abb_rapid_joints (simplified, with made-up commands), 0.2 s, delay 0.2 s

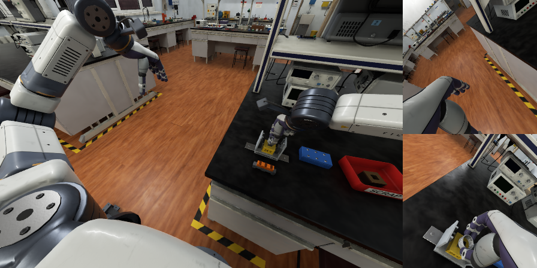R joints 117 27 -114 109 -107 65 -92, 554 -54 83, -3 3 -100, 100 0 -3, 22, tips 16 29 124, 24 67 125, 6 66 125, -10 43 56, -22 42 51. L joints 81 77 -41 113 83 -98 31, 467 392 242, 0 0 -100, -100 0 0, 96, tips 15 12 123, 21 -106 124, 4 -106 125, -13 -107 122, -28 -104 102. Torso joints 533. Base. Camera 124 36 448, 64 32 -70, 44 -90 0
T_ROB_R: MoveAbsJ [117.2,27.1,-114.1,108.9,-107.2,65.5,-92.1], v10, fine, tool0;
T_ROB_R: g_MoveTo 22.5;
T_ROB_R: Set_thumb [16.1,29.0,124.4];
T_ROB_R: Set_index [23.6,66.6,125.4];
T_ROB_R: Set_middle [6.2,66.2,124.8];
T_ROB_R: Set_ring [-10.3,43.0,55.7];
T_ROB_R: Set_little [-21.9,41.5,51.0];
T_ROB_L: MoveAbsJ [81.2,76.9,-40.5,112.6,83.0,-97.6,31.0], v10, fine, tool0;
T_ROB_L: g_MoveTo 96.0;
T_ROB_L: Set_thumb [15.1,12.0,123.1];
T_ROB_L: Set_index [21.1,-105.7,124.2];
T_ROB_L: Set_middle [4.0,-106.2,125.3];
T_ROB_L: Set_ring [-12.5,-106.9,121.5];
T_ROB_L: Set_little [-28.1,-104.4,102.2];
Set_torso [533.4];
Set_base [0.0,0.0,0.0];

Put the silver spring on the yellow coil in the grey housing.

T_ROB_R: MoveAbsJ [116.3,27.0,-115.4,108.8,-107.8,63.6,-91.3], v40, fine, tool0;
T_ROB_R: g_MoveTo 7.7;
T_ROB_R: Set_thumb [18.0,44.9,120.0];
T_ROB_R: Set_index [22.8,58.6,123.2];
T_ROB_R: Set_middle [6.0,59.5,122.5];
T_ROB_R: Set_ring [-10.1,42.5,55.8];
T_ROB_R: Set_little [-21.3,41.0,51.8];
T_ROB_L: MoveAbsJ [81.3,76.8,-40.5,112.5,83.0,-97.8,31.0], v10, fine, tool0;
